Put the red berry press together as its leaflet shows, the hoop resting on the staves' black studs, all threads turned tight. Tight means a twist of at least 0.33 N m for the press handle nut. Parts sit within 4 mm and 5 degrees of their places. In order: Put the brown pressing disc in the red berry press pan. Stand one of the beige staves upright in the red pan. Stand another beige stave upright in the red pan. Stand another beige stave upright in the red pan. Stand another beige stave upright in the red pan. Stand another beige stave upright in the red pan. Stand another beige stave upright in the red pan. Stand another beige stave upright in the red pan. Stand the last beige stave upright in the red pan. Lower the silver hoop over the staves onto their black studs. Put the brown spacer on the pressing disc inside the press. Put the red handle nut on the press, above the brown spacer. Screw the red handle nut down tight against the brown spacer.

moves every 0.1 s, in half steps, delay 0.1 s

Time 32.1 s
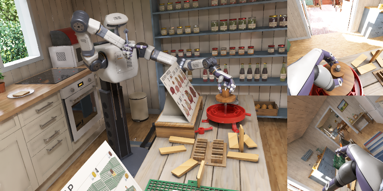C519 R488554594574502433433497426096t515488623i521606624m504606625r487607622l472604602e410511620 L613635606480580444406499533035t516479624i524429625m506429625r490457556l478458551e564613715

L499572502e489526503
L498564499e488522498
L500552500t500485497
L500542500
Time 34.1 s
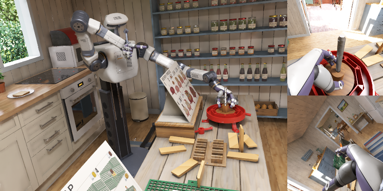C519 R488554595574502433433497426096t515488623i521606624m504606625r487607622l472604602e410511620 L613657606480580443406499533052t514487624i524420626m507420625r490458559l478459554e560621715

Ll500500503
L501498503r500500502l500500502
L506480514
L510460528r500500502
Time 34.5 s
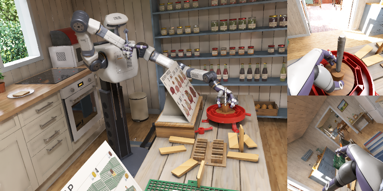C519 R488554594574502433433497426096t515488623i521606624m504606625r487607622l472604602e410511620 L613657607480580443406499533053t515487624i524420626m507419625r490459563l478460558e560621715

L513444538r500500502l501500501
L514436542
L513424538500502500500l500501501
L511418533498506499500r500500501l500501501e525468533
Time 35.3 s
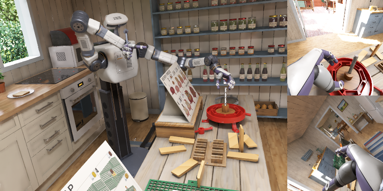C519 R488554594574502433433497426096t515488623i521606624m504606625r487607622l472604602e410511620 L616632627472578444411502546053t515487624i524419626m507419625r490460566l479461560e568615734

L495500601486538504500
L484500604489536503500
L467500603494526498500
L449502601500516494500
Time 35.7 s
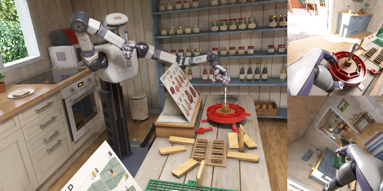C519 R488554594574502433433497426096t515488623i521606624m504606625r487607622l472604602e410511620 L613632648457573447426505567053t515487624i524419626m507419625r490460566l479461560e567616752

L431500591506502487500
L416498580509492484500
L405498567514484483500
L406498558516480482500
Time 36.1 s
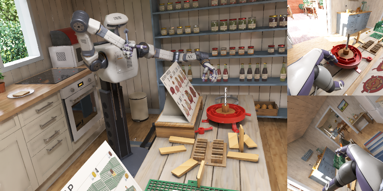C519 R488554595574502433433497426096t515488623i521606624m504606625r487607622l472604602e410511620 L598632666465579450426509567053t515487624i524419626m507419625r490460566l479461560e563611777

L418498547513484485500
L437498534507488490500
L465500518504494495500
L488500505503498499500
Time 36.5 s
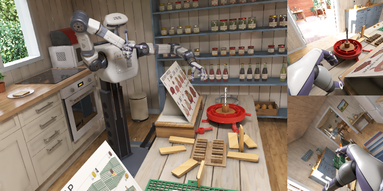C519 R488554595574502433433497426096t515488623i521606624m504606625r487607622l472604602e410511620 L584632675478586453420512559053t515487624i524419626m507419625r490460566l479461560e558593793

hold
hold
hold
hold
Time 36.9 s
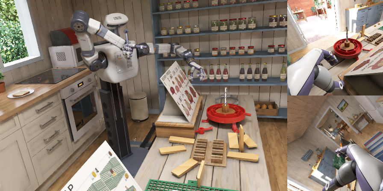C519 R488554594574502433433497426096t515488623i521606624m504606625r487607622l472604602e410511620 L583632675479586454420512559053t515487624i524419626m507419625r490460566l479461560e558592794

Rm500499500
Ri498500500m500485500r500492501l500499501
Ri496500500m500453485r500462496l502480507
Ri495500500m501445465r502437471l505448498
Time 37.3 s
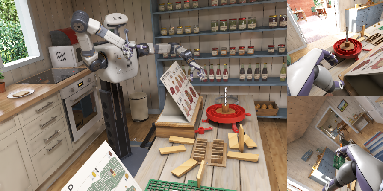C519 R488554595574502433433497426096t515488623i520606624m504597625r487601622l472603603e410511620 L583632675479586454420512559053t515487624i524419626m507419625r490460566l479461560e558592794

Rm502458453r502447450l507438471
Ri498500500m502482464r502474451l505459452
Rr501495473l502486462
Rl500500482
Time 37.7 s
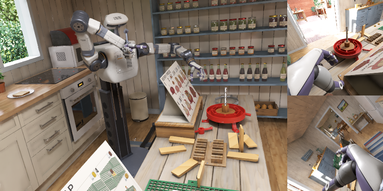C519 R488554595574502433433497426071t515488623i516605624m506544577r489540571l479538570e410511620 L583632675479586454420512559053t515487624i524419626m507419625r490460566l479461560e558592794

hold
Rr500500498l501500498
R503506499504500499500l501501499
R504514499509498499500r500501499
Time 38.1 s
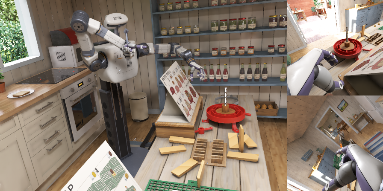C519 R488554595574502433433498426072t515488623i516605624m506543575r490540567l479538560e410511620 L583632675479586454420512559053t515487624i524419626m507419625r490460566l479461560e558592794

R509524499516498497500
R513534500524498497500
R516544503531498495500
R519552506538496493500e501532463
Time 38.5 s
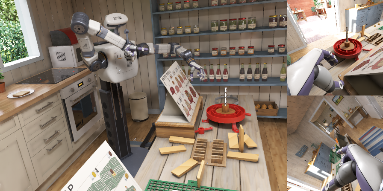C519 R490560595575510435434509426072t515488623i515605624m506543575r490540566l479539560e411513617 L583632675479586454420512559053t515487624i524419626m507419625r490460566l479461560e558592794

R520560510545496491500e501538456
R521566513554498490500e500544454
R524572522561498488500e499550451
R526572531565498487500e495558448
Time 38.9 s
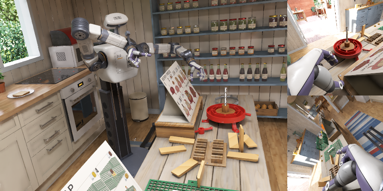C519 R495573597577526442437539433072t515488623i515606624m506543575r490540566l479539560e411520608 L583632675479586454420512559053t515487624i524419626m507419625r490460566l479461560e558591794

R523568539570500484500e494564448
R525564548579504483500e489570448
R525556554584506480500e484576451
R524542558589508478500e479582454
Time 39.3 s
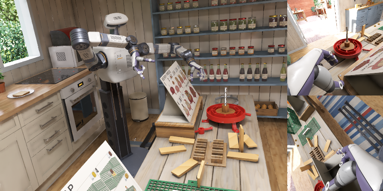C519 R500588607580543459442574465072t515488623i515606624m506543575r490540566l479539560e411533598 L583632675479586454420512559053t515487624i524419626m507419625r490460566l479461560e558592794

R523524560594512475500e472588456
R520504555594516473500e468588463
R520488544599520473500e460592468
R517480526603528472500e452598474
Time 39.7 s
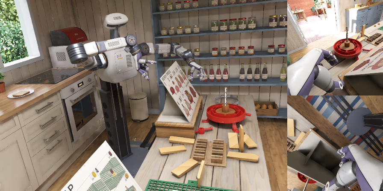C519 R505592620586548482457586526072t515488623i515606624m506543575r490540566l479539560e406550589 L583632675479586454420512559053t515487624i524419626m507419625r490460566l479461560e558592794

R512480502605536473500e440598483
R508476475607544475500e429594492
R504468449607552475500e428588502
R496464421604558476500e421582511
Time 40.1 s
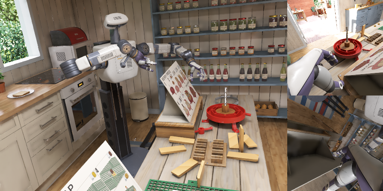C519 R508587619591541491487546588072t515488623i515606624m506543575r490540566l479539560e395569585 L583632675479586454420512559053t515487624i524419626m507419625r490460566l479461560e558592794

R485466395600560477500e414568521
R474474370597564478500e418556528
R460480349593568479500e416544534
R441492336588570480500e418528539
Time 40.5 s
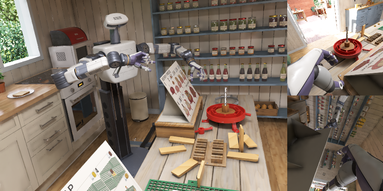C519 R504580596590538479532475591072t515488623i515606624m506543575r490540566l479539560e378584588 L583632675479586454420512559053t515487624i524419626m507419625r490460566l479461560e558592794

R422502328582570480500e419522544
R407510330576570480500
R393520334571570483500
R381526345564570485500
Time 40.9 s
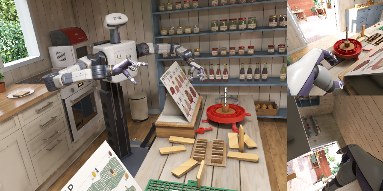C519 R487581559580545460559429537072t515488623i515606624m506543575r490540566l479539560e361588597 L583632675479586454420512559053t515487624i524419626m507419625r490460566l479461560e558591794

R373526357557568485500
R367526370551568485500
R366526386546564487500
R369522404540560487500
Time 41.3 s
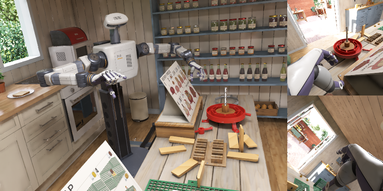C519 R460587529562557446554419477072t515488623i515606624m506543575r490540566l479539560e350583605 L583632675479586454420512559053t515487624i524419626m507419625r490460566l479461560e558591794

R377518419533556489500
R386512435528550490500e482456524 Le500502500
R395510446526546491500e488452519
R408506458521542494500e493454515
